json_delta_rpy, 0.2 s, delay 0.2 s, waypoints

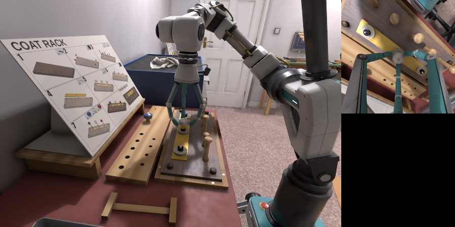R 507 35 69, 0 0 -100, -13 99 0, 41, tips 0 -27 199, 23 13 199, -23 14 200. Base. Camera 485 605 362, 11 -90 -42, -99 -13 3

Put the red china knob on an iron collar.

{"arm": {"position": {"x": 18.1, "y": -23.6, "z": 35.6}, "rotation": {"roll": 0.1, "pitch": 0.1, "yaw": 8.1}, "grip": 0.26, "thumb": {"thumb_x": 0.0, "thumb_y": -3.0, "thumb_z": 0.0}, "index": {"index_x": 2.0, "index_y": 1.0, "index_z": 0.0}, "middle": {"middle_x": -2.0, "middle_y": 1.0, "middle_z": 0.0}}, "base": {"forward": 0.1, "left": 0.1, "turn_left": 0.0}}
